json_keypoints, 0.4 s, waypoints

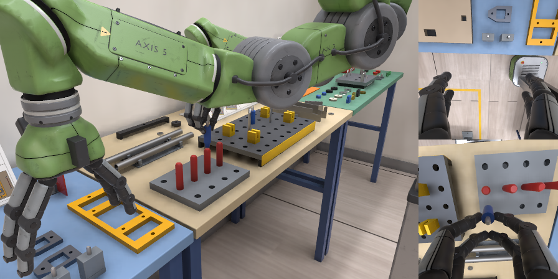R 483 55 988, 0 1 -100, 4 100 1, 17, tips 18 -16 147, 18 16 147, -18 7 143, -18 -6 143. L 255 586 1052, 0 0 -100, 0 -100 0, 126, tips 18 74 147, 18 -74 147, -18 -74 147, -18 74 147. Base. Camera -111 759 1322, 58 -72 -38, -78 -63 -1
{"right": {"points": [482.1, 53.7, 1108.0, 482.0, 36.5, 987.9, 483.3, 73.1, 988.2], "thumb": [18.4, -16.4, 146.6], "index": [18.4, 16.3, 146.7], "middle": [-18.4, 6.8, 143.0], "ring": [-18.4, -6.3, 143.0]}, "left": {"points": [255.0, 585.8, 1172.4, 254.9, 512.6, 1052.5, 254.9, 658.7, 1052.3], "thumb": [18.4, 74.0, 146.6], "index": [18.4, -74.1, 146.5], "middle": [-18.4, -74.1, 146.5], "ring": [-18.4, 74.1, 146.5]}, "base": [0.0, 0.0, 0.000]}

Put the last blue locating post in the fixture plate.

{"right": {"points": [496.2, -89.6, 1126.8, 500.3, -100.0, 1006.8, 491.3, -79.7, 1006.8], "thumb": [18.4, -6.9, 143.2], "index": [18.4, 2.3, 141.6], "middle": [-18.4, 4.6, 141.6], "ring": [-18.4, -3.3, 141.8]}, "left": {"points": [254.9, 585.8, 1172.4, 254.8, 512.8, 1052.4, 254.9, 658.9, 1052.5]}}
